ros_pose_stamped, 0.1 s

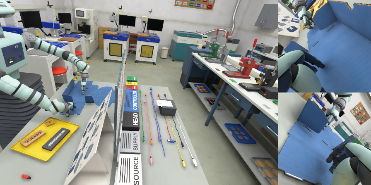R 536 -228 856, 7 25 -96, 26 93 26, 29, tips 11 10 91, 13 67 91, 5 37 63. L 534 50 863, 1 -1 -100, -20 98 -1, 52, tips 10 5 104, 12 -81 106, 5 -38 53. Base. Camera 921 -1039 1538, 7 86 -51, 99 -2 11
right_pose: {position: {x: 0.5356, y: -0.2278, z: 0.8556}, orientation: {x: 0.136, y: 0.982, z: 0.132, w: 0.019}}
right_gripper: {position: 0.0293}
right_thumb: {thumb_x: 0.0112, thumb_y: 0.0101, thumb_z: 0.0907}
right_index: {index_x: 0.0130, index_y: 0.0673, index_z: 0.0914}
right_middle: {middle_x: 0.0052, middle_y: 0.0366, middle_z: 0.0628}
left_pose: {position: {x: 0.5338, y: 0.0498, z: 0.8631}, orientation: {x: -0.099, y: 0.995, z: -0.003, w: 0.004}}
left_gripper: {position: 0.0517}
left_thumb: {thumb_x: 0.0097, thumb_y: 0.0048, thumb_z: 0.1044}
left_index: {index_x: 0.0118, index_y: -0.0814, index_z: 0.1059}
left_middle: {middle_x: 0.0053, middle_y: -0.0377, middle_z: 0.0529}
base: {forward: 0.0000, left: 0.0000, turn_left: 0.000}

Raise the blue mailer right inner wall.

right_pose: {position: {x: 0.5368, y: -0.2256, z: 0.8599}, orientation: {x: 0.135, y: 0.969, z: 0.204, w: 0.025}}
right_gripper: {position: 0.0286}
right_thumb: {thumb_x: 0.0124, thumb_y: 0.0106, thumb_z: 0.0906}
right_index: {index_x: 0.0128, index_y: 0.0675, index_z: 0.0911}
right_middle: {middle_x: 0.0052, middle_y: 0.0366, middle_z: 0.0631}
left_pose: {position: {x: 0.5330, y: 0.0508, z: 0.8502}, orientation: {x: -0.099, y: 0.995, z: -0.001, w: 0.000}}
left_gripper: {position: 0.0367}
left_thumb: {thumb_x: 0.0132, thumb_y: -0.0080, thumb_z: 0.1063}
left_index: {index_x: 0.0131, index_y: -0.0723, index_z: 0.1074}
left_middle: {middle_x: 0.0053, middle_y: -0.0377, middle_z: 0.0528}
